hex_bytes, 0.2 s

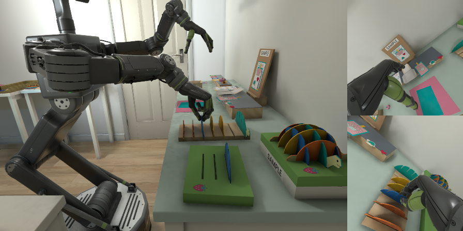R 85 246 678, 8 100 -1, 99 -8 -6, 0, tips 15 40 123, 23 53 125, 7 53 125, -10 41 64, -21 40 58. L 117 26 1013, 0 100 0, -100 0 7, 96, tips 15 12 123, 21 -106 124, 4 -106 125, -13 -107 122, -28 -104 102. Camera 312, -2 33 95, 100 7 0

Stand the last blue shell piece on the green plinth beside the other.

8017FC7FB800800800FFF7FC8108037FC7F37FB7FC7EF7FC8018017E08028027EF800800800800800800000800800800800800800800800800800800800800800800
